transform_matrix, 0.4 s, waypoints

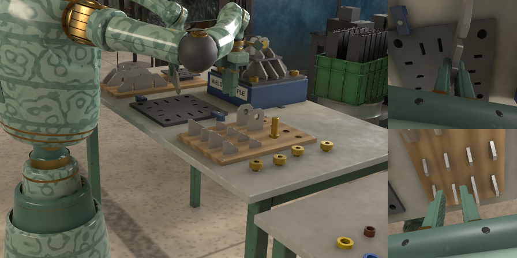R 449 -344 981, -1 -1 -100, 0 -100 1, 24. L 497 67 941, 0 1 -100, 94 -33 0, 8. Base. Camera -385 -1453 1376, 51 79 -35, 85 -53 2
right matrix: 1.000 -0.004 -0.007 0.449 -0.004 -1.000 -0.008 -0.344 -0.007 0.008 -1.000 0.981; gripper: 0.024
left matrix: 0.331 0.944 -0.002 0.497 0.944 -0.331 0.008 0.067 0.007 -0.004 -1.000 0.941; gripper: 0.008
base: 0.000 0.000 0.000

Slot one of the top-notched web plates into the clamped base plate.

right matrix: 1.000 -0.004 -0.007 0.449 -0.004 -1.000 -0.007 -0.344 -0.007 0.007 -1.000 0.982
left matrix: 0.016 1.000 -0.006 0.508 1.000 -0.016 0.007 -0.011 0.006 -0.006 -1.000 0.914; gripper: 0.000
